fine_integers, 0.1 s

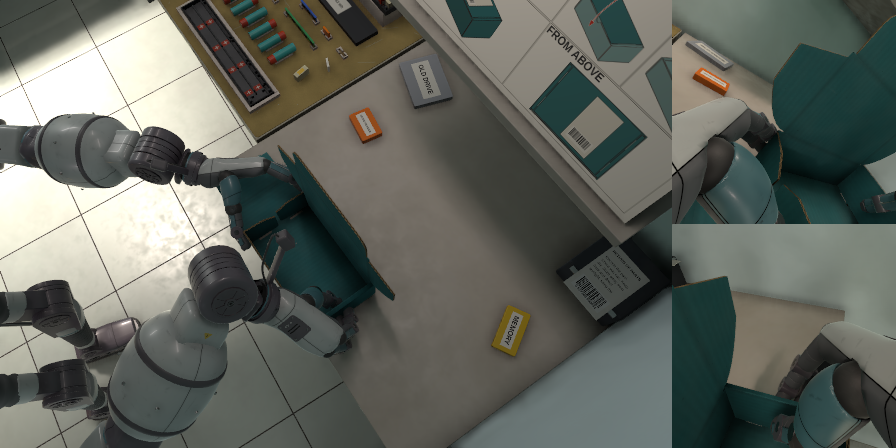R 759 -233 46, 42 24 -88, 26 -96 -14, 6, tips 21 44 151, 29 69 152, 5 72 153. L 710 -34 41, 26 -90 -35, -96 -27 -1, 119, tips 20 17 149, 30 -133 151, 7 -132 154. Base. Camera 753 -397 934, 6 33 -94, 94 -34 -6
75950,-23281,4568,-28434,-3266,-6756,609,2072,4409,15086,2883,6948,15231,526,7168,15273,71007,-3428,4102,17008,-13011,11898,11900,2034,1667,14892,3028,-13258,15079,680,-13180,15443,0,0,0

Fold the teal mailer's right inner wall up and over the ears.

76195,-23420,4787,-27997,-3049,-6630,0,2564,7170,13945,2893,5214,14455,602,6215,14857,70965,-3423,4032,16955,-13076,11773,11399,1829,-1154,15268,3012,-11447,15517,579,-10981,15642,7,-12,-1
